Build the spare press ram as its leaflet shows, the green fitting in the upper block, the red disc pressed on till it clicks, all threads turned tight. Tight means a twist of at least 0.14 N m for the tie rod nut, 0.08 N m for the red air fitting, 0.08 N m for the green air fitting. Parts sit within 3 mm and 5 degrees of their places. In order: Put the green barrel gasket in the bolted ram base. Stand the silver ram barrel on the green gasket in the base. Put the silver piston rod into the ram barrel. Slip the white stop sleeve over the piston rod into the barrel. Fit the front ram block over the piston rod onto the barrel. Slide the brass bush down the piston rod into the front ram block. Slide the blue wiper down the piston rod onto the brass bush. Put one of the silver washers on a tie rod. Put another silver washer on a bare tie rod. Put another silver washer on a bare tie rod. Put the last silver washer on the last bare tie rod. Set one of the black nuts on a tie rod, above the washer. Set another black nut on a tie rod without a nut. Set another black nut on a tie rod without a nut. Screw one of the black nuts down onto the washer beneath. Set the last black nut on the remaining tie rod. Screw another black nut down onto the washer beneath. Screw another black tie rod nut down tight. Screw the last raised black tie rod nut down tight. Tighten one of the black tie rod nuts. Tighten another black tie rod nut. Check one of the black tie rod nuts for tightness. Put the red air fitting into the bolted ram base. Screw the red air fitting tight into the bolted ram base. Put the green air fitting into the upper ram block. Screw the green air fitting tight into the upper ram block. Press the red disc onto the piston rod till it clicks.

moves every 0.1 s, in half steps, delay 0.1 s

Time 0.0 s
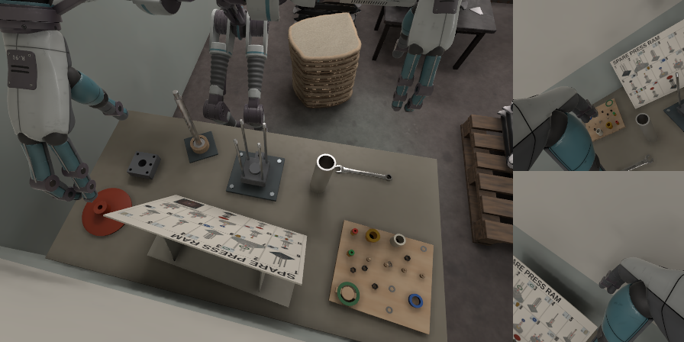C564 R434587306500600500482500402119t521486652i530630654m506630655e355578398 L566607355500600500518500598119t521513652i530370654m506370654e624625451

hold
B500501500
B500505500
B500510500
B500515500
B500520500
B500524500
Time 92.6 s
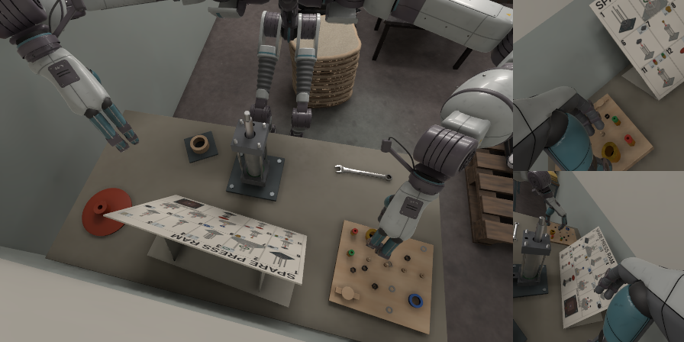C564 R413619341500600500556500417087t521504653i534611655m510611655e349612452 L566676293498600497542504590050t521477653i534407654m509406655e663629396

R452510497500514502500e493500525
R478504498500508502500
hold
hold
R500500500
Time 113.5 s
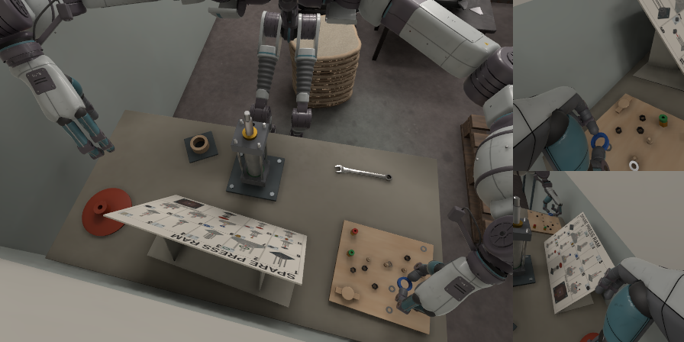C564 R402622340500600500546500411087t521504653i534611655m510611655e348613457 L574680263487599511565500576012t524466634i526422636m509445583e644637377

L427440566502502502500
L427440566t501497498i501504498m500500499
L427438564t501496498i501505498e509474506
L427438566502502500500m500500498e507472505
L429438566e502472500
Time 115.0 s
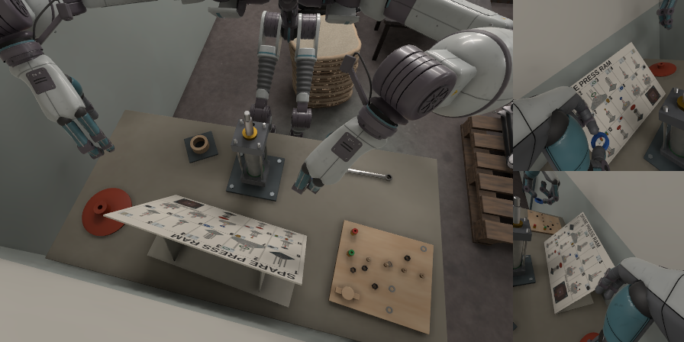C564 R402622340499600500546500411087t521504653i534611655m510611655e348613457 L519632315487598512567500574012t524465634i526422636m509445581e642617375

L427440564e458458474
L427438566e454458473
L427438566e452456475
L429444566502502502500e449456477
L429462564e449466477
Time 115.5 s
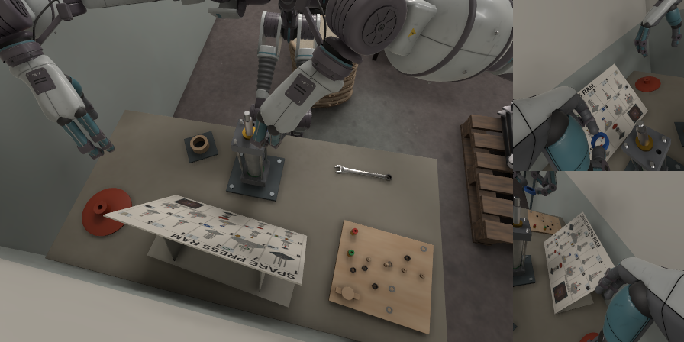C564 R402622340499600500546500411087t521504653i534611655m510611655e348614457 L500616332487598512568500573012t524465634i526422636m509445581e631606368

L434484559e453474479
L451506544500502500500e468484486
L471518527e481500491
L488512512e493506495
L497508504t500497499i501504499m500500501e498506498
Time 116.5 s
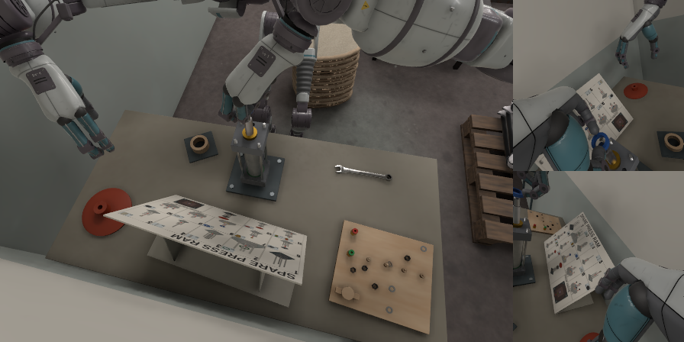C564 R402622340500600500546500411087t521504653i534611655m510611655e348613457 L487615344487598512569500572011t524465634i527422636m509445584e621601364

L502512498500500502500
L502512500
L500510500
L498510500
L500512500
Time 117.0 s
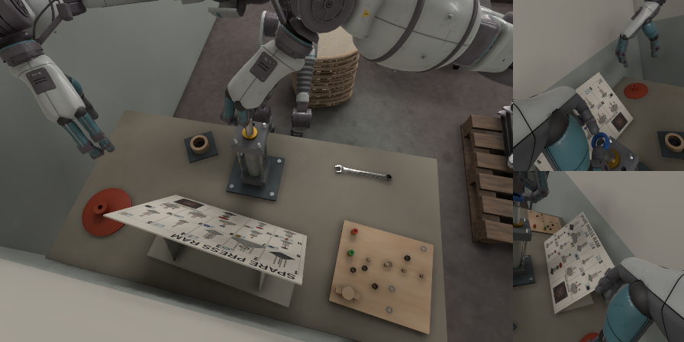C564 R402622340499600500546500411087t521504653i534611655m510611655e348613457 L487618344486598512569501572011t524465634i527422636m509445585e622603364

L500512500
L500510500
L500510500
L500512500
L500512500
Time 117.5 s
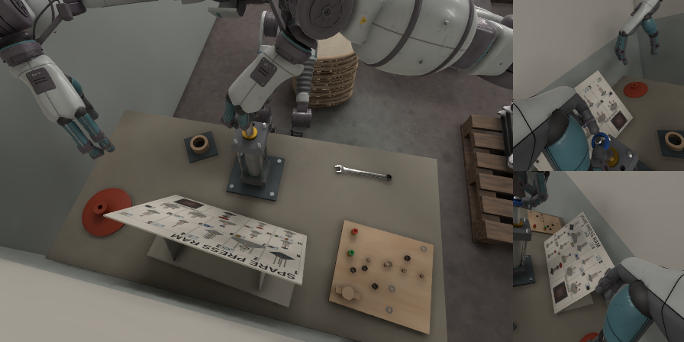C564 R402622340499600500546500411087t521504653i534611655m510611655e348613457 L487621344486598512569501572011t524465634i527422636m509445585e622605364

L500512500
L500510500
L500510500
L500510500
L500508500
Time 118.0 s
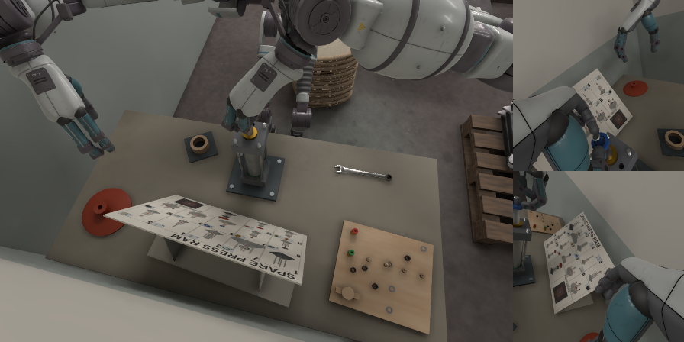C564 R402622340499600500546500411087t521504653i534611655m510611655e348613457 L487623344486598512569501572011t524465634i527422636m509445585e623606364

hold
hold
L500508500
L500520500498500502500
L500534500
L500540500
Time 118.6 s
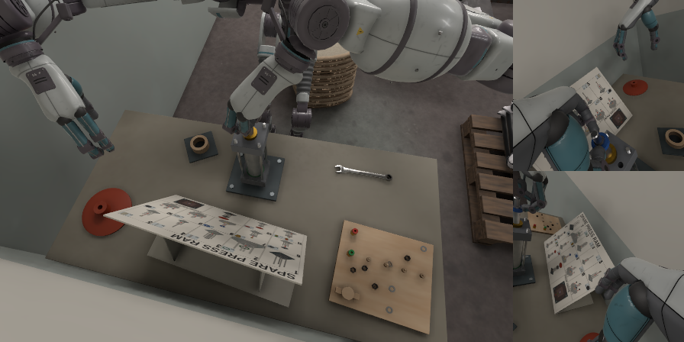C564 R402622340500600500546500411087t521504653i534611655m510611655e348613457 L487626344486598512569502572011t524465634i527422636m509445585e624608364

L500538500
L500528500
L500522500
L500518500
L500510500
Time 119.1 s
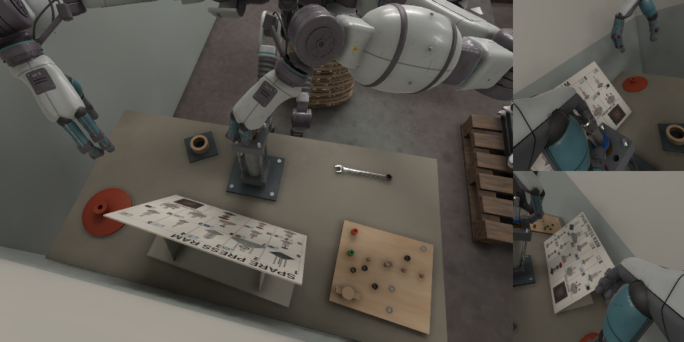C564 R402622340500600500546500411087t521504653i534611655m510611655e348613457 L487634344485598511569502572011t524465634i527422636m509445585e625613364

hold
L500502500
hold
Li500503499
Lt500499500i500501500
Lt500501500i500499500
hold
Lt500502500i500498500
hold
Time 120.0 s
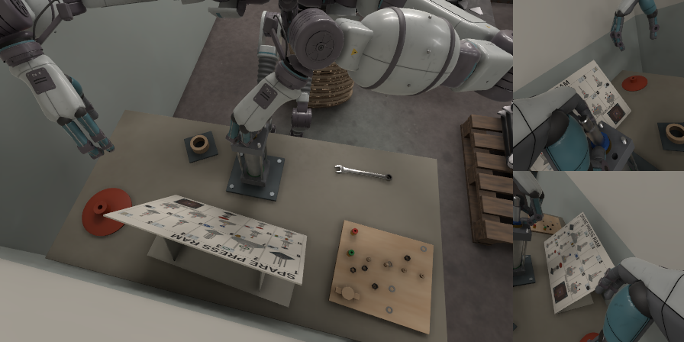C564 R402622340499600500546500411087t521504653i534611655m510611655e348613457 L487636344485598511569502572012t524466634i527422636m509445585e625614364

Lt500503500i500497500
Lt500506500i499492499m500500503
Lm500500506
Lt500502500m500500506
Lt500499500m500500504
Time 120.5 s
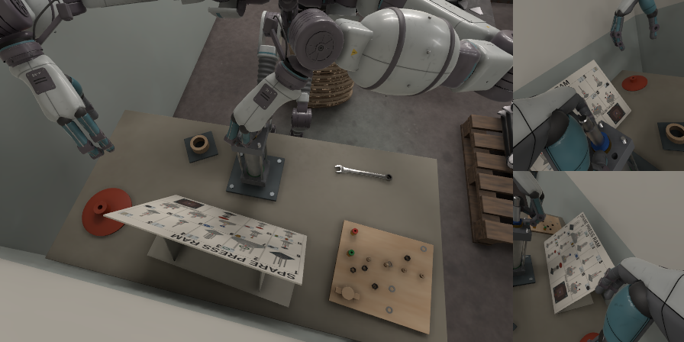C564 R402622340499600500546500411087t521504653i534611655m510611655e348613457 L487636344485598511569502572023t524473634i526413635m509445589e625614364

Lm500500502
Li499500500m500500502
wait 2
L500482500e498482502
L500458500
L500434500
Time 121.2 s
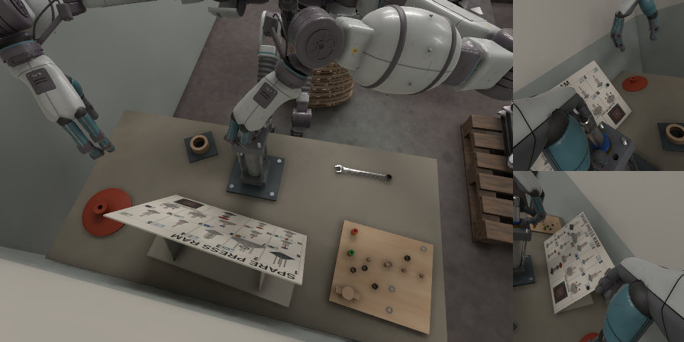C564 R402622340499600500546500411087t521504653i534611655m510611655e348613457 L487633344485598511569502572022t524471634i525412635m509445593e625613364

L500422502t500498500i500502500
L502412498t500495499i501505500
L509420494500498500500e493456505
L535460476502490502500i501505500
L561506456503480505500t500498500i500505500
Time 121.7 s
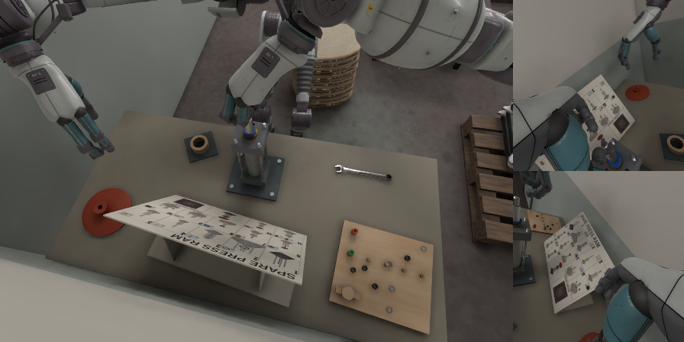C564 R402622340500600500546500411087t521504653i534611655m510611655e348613457 L488614343485598511568502573016t524467633i526417635m509445593e622603364

L577542445503476505500i500504500
L577558445501476504500t500498500
L572564448501478506500t500497500e562540538
L570564450501478506500t500501500e564536542
L572562448501478504500t500498499i501504499m500500498
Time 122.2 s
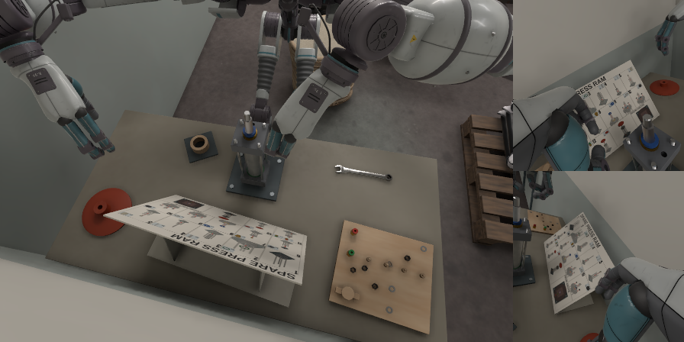C564 R402622340499600500546500411087t521504653i534611655m510611655e348613457 L507626329478597510552503585010t524464633i526422635m509445593e637611372

L574562448501476504500t499500500i500501500m499500500
L574564448501476506500t500499500
L572562448501478506500t500498501i500498501m500500501
L572562448501478506500e542528540
L572562448501478504500i500499500e540520540
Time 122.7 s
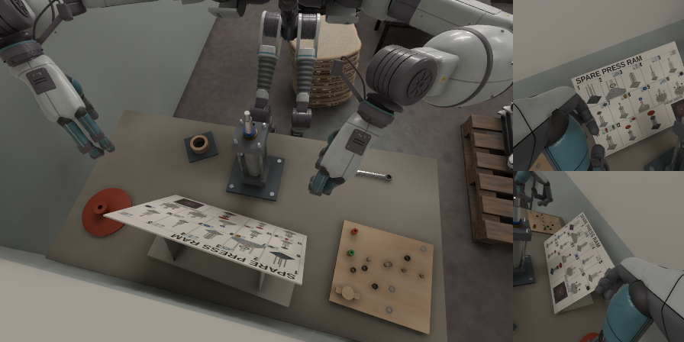C564 R402622340500600500546500411087t521504653i534611655m510611655e348613457 L525642315471596506533504594008t524463633i527422635m508446593e651620382

L572562448501476504500
L572562448501476504500
L572564450501478506500
L572564448501478506500
L572564448501476506500
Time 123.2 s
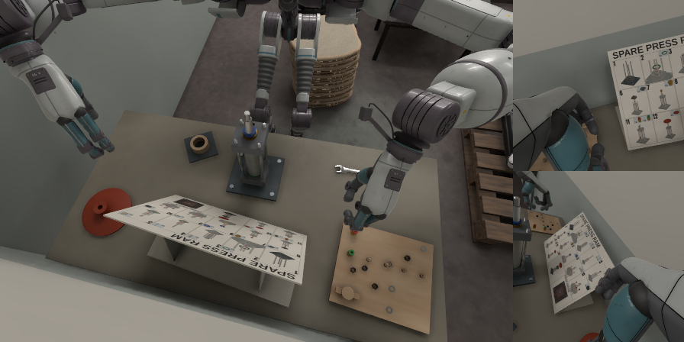C564 R402622340500600500546500411087t521504653i534611655m510611655e348613457 L544658301466594501513503599008t524461634i526422635m509445593e659627392

L572562450501476504500e520514526
L572562450501476504500e518510524
L572560448501478504500
L570564450501478504500
L572562448501476506500
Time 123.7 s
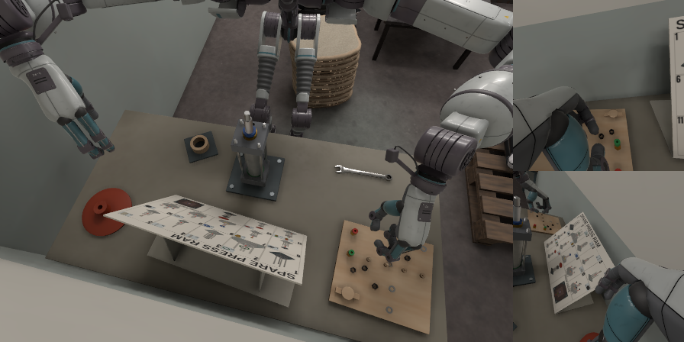C564 R402622341500600500546500411087t521504653i534611655m510611655e348614457 L563674287462592496493501600008t524461634i526422635m509445593e664631397

L567558453499478506500
L560552458499480504500
L544540469500484502500
L531528477500490502500e500500500
L514514488e500496500
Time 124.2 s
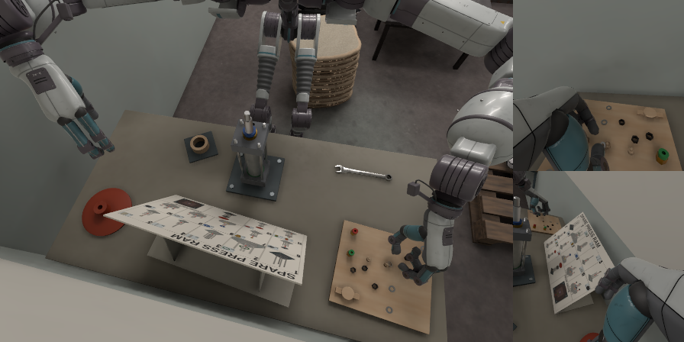C564 R402622340499600500546500411087t521504653i534611655m510611655e348614457 L577687276459591490476499597008t524461634i526422635m509445593e665636399

hold
hold
hold
L494510499500498500500
L490520498
